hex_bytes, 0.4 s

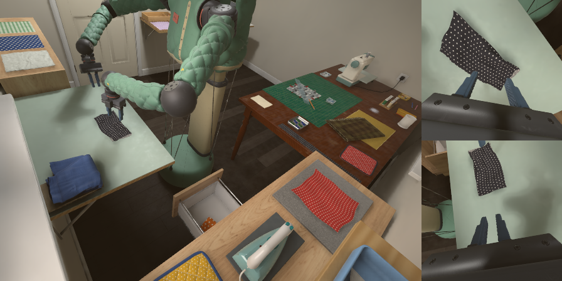R -566 734 1124, 30 84 -46, -79 -6 -61, 19. L -391 764 903, -5 100 -3, 93 3 -37, 61. Base. Camera 1663, 11 69 72, 99 -16 0

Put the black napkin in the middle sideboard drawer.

7568617A286391C819D3A8156E68C57D3868B5872F800800800
